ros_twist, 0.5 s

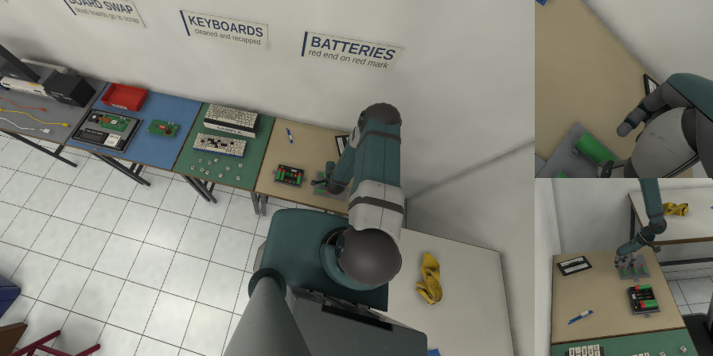R 488 0 39, 13 -3 -99, 99 1 13, 19, tips 15 23 125, 15 71 125, 6 43 74. Camera -5 187 1040, 36 9 -93, 25 -97 0

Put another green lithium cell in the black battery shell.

twist: {linear: {x: -0.001, y: 0.001, z: -0.031}, angular: {x: 0.00, y: 0.00, z: 0.00}}
gripper: {position: 0.007}
thumb: {thumb_x: 0.000, thumb_y: 0.014, thumb_z: 0.000}
index: {index_x: 0.000, index_y: -0.010, index_z: 0.000}
middle: {middle_x: 0.000, middle_y: 0.000, middle_z: 0.000}
